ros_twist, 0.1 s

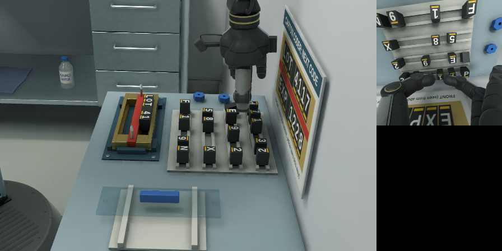R 825 333 87, 7 6 -100, -49 87 1, 17, tips 0 -21 158, 30 122 160, 0 19 160, -30 124 157. Base. Camera 1296 -446 572, -54 66 -52, 77 64 2

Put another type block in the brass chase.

twist: {linear: {x: 0.041, y: 0.032, z: -0.071}, angular: {x: 0.01, y: -0.02, z: 0.28}}
gripper: {position: 0.017}
thumb: {thumb_x: 0.000, thumb_y: 0.000, thumb_z: 0.000}
index: {index_x: 0.000, index_y: 0.000, index_z: 0.000}
middle: {middle_x: 0.000, middle_y: 0.000, middle_z: 0.000}
ring: {ring_x: 0.000, ring_y: 0.000, ring_z: 0.000}
cmd_vel: {linear: {x: 0.000, y: 0.000}, angular: {z: 0.00}}
